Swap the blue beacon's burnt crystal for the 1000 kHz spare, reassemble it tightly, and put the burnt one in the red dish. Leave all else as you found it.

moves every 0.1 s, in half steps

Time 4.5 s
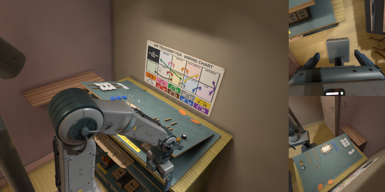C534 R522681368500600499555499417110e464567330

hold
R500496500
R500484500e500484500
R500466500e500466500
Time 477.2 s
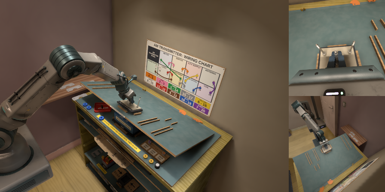C534 R491675492534588533570500428007e434574409

R495498495
R495498495
R495498495
R495500495
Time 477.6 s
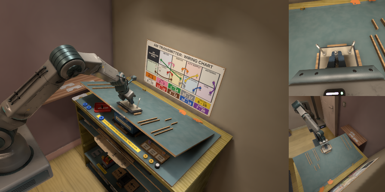C534 R490676492534588533570500429007e433574410

R497490497500500500500
hold
hold
hold
hold
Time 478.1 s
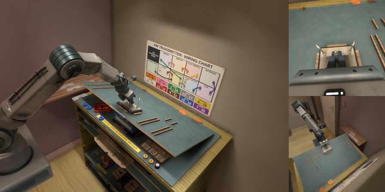C534 R490676492534588533570500429007e433574410

hold
R500486500
R502484501501500498500
R502484500
hold
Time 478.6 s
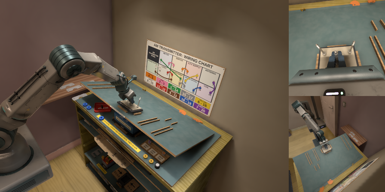C534 R491675492535588534570500429007e433573410

hold
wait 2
R497494497
R495498497
R495500497
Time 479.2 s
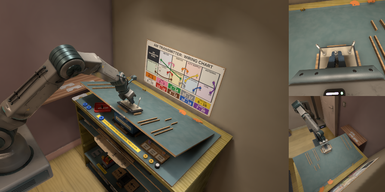C534 R491676492535588534570500429007e433573410

R495498497
R495498495
R495498495
R498490499500500500500
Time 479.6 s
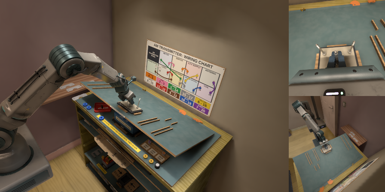C534 R491677492535587535570500429007e433573411

R497490497
hold
hold
hold
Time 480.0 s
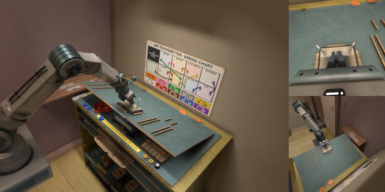C534 R491677492535587534570500429007e433573410

R498492499
R498492499498500500500
R496486499
R493478497
R493476497
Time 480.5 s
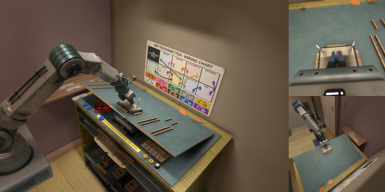C534 R490676492535588533570499429007e433573410

hold
hold
hold
hold
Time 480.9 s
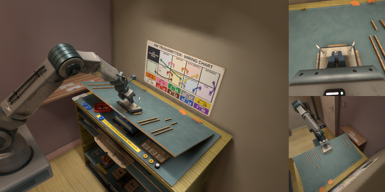C534 R490675492535588533570499429007e432572410

hold
R497494497
R495496497
R495500495
R495498497
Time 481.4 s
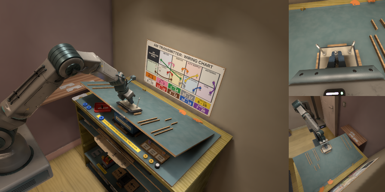C534 R490676492535588534570500429007e432573410

R495498495
R497490497
hold
hold
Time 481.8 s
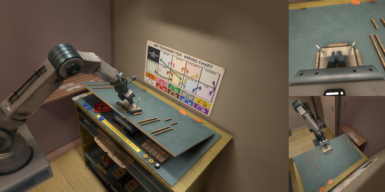C534 R490676492534588533570500429007e432573410

hold
R498492499
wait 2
R502490500
R507488503
R507486503
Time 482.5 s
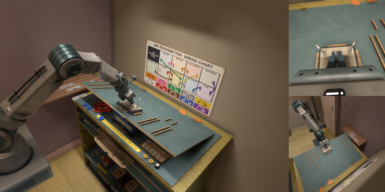C534 R491676492535588533570499429007e433573410

R502488500
hold
hold
hold
R497492497
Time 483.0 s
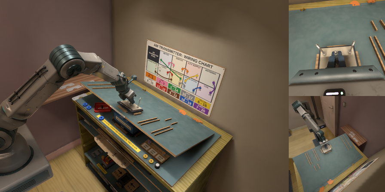C534 R491676492535588533570499429007e433573410

R495494497
R495498497
R495498497
R495498495
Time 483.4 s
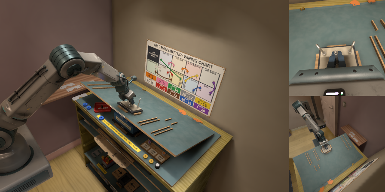C534 R491676492535588533570499429007e433574411

R495500495
R497490497500500500500
R497490497500502502500
hold
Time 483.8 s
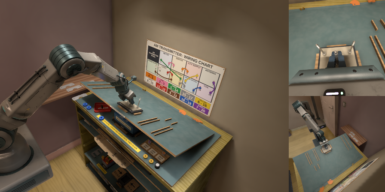C534 R491676492535588533570499429007e433573411

hold
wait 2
R495484497
R495478497
hold
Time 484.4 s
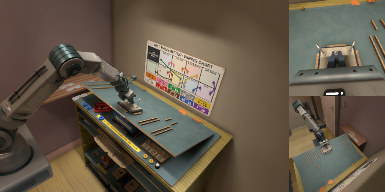C534 R491675492535588533570499428007e432573410

hold
hold
hold
hold
hold
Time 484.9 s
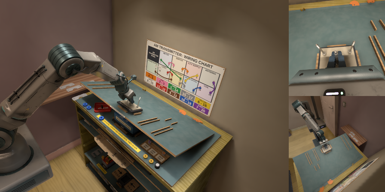C534 R491675492535588533570499428007e432573410

R495494497
R495498495
R495500495
R497498497
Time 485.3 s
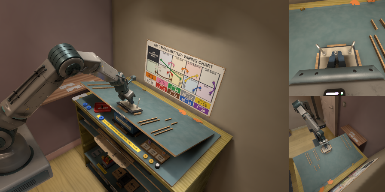C534 R490676492535588533570499429007e432573411

R497490497
hold
R498490499
hold
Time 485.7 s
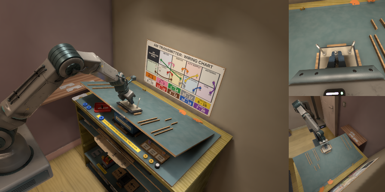C534 R490676491535588533570499428007e432573411

hold
hold
R500488500
R501484504
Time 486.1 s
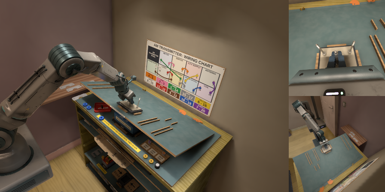C534 R491676492535588533570499428007e432573411

hold
hold
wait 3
R497494497
R495496497
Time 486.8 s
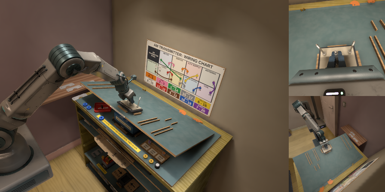C534 R491675492535588533570499429007e432573411

R495500495
R495498497
R497498495
R497490497
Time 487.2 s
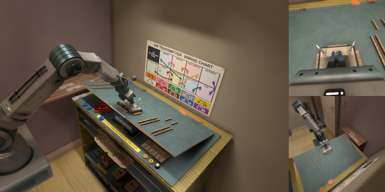C534 R491676492534588534570500428007e433573411

hold
hold
hold
hold
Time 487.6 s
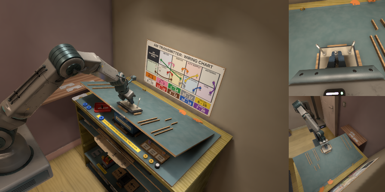C534 R490676492535588533570500428007e432573411

hold
R499486496
R499482494
R499480494
hold
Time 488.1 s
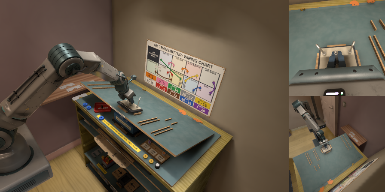C534 R491675492535588533570499429007e432573410

hold
hold
R497494497
R497496497
R495498495
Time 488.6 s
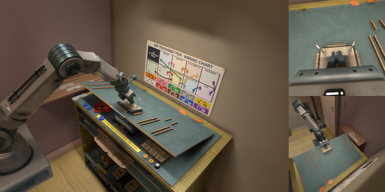C534 R491675492535588533570499429007e432573410

R495498495
R495498495
R497500495
R498490499
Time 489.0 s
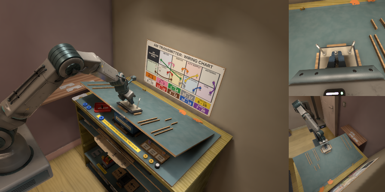C534 R490676491534588533570500428007e432573411

hold
R498490499
hold
hold
hold
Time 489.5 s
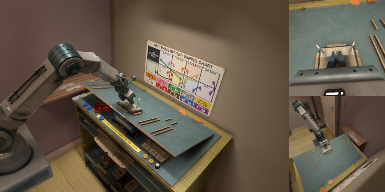C534 R490676491535588533570499428007e432573411

R500492498
R500492500
R500492500
hold
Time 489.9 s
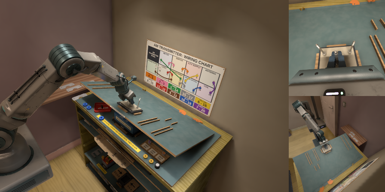C534 R491676492535588533570499428007e432573411

R498490499
hold
hold
R496490499
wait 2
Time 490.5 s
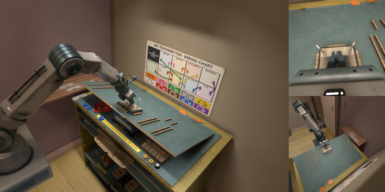C534 R491676492535588533570499429007e432573411

hold
R495494497
R495498495
R495500495
R497498495
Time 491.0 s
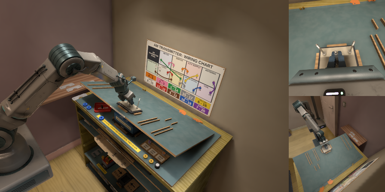C534 R490677492535588533570499428007e432573412

R495498497
R495500495
R495500495
R497500495
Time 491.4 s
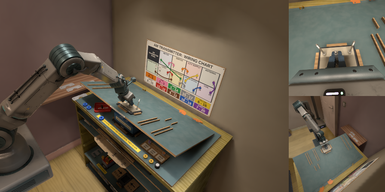C534 R490678492535588533570500428007e432573412

R497490497
hold
R498490499
hold
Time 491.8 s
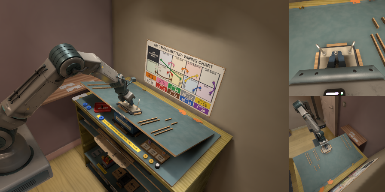C534 R490678491535588533570500428007e432573412

hold
hold
R497492497
R497494497
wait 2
R497498497
hold
R497500497
hold
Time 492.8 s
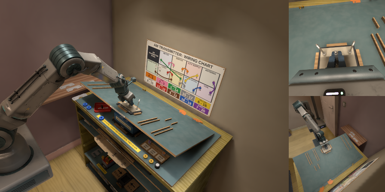C534 R490678491534588533570500428007e433574412

hold
R498492499500500500500
hold
hold
hold
